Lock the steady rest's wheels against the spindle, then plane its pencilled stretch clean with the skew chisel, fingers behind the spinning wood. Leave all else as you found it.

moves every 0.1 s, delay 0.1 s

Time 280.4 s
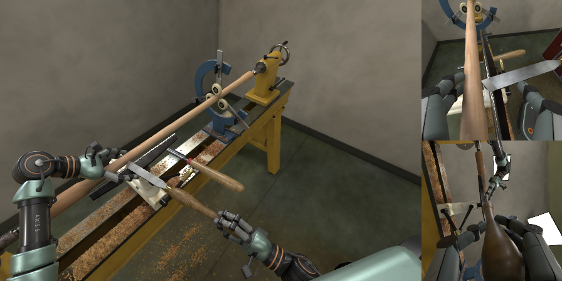C546 R505635301415485551516401497013t500484644i512513645m488515645e580613202 L430630345561562550561505421090t500554646i512446647m488447647e417622244 E483546

R500499500
hold
R501499500
L502501499m500507500
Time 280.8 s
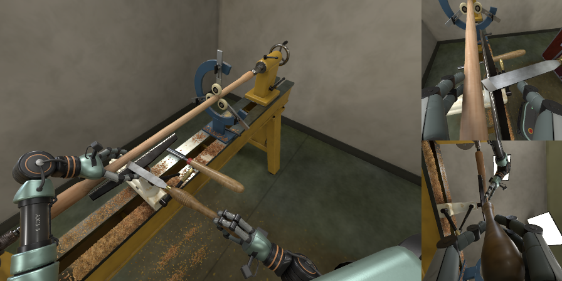C546 R505635301415485551516401497013t500484644i512513645m488514645e579613202 L430630345561562550560505421091t500554646i512446647m488447647e416622245 E483546

L503501499i500504500
R501499500
hold
R502498499 L502502498
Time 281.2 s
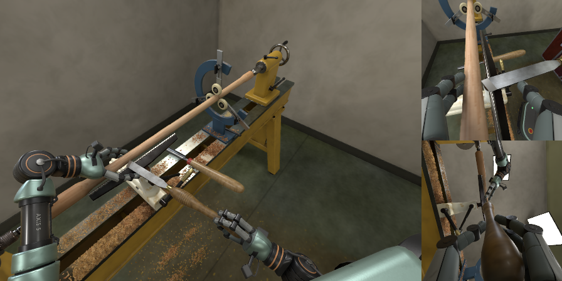C546 R505635301415485551516401497013t500484644i512513645m488514645e580613202 L430630345561562550560505420090t500555646i512447646m488447646e417622245 E483546

R503498498 Lm500507501
L502502498
Lm500506501
Li500504501
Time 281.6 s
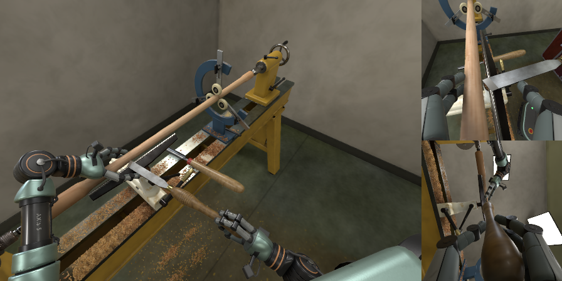C546 R506635301415485551516401497013t500484644i512513645m488514645e581613202 L430630345561562550560505421090t500555646i512447646m488448647e417622245 E483546

hold
hold
hold
Lm500506501
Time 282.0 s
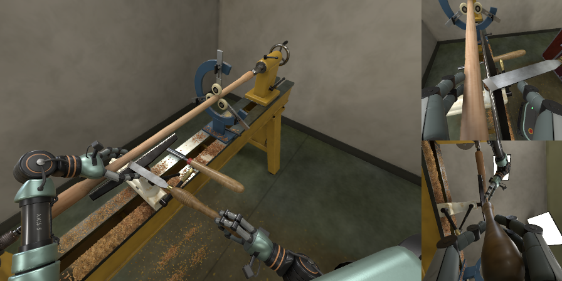C546 R506634301415485551516401497013t500484644i512513645m488514645e581613202 L430630345561562550560505421090t500555646i512447647m488447647e417622245 E483546

R502499500 L503502499
R505499502 L506502502
R505499505 L507501503
R503499505 L506501502m500505500
